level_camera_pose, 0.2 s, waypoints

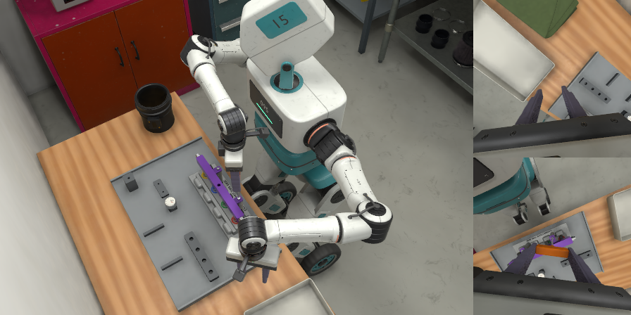R -57 1212 799, 0 100 0, -3 0 -100, 79. L -12 1256 499, 0 100 0, -97 0 24, 50. Base. Camera 1464, -4 81 58, 100 5 0
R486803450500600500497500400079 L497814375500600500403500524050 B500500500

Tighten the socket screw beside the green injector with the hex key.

R486803450500600500542500409069
